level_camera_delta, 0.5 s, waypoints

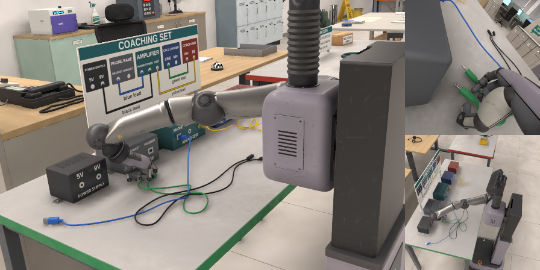R -206 547 1169, -4 97 25, 98 0 18, 13, tips 14 21 91, 14 57 92, 5 36 62, -8 33 55. Base. Camera 546, -2 34 94, 100 6 0

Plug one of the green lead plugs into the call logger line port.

R500503500500500500501t500500500i500500500m500499500r500500500 B500500500
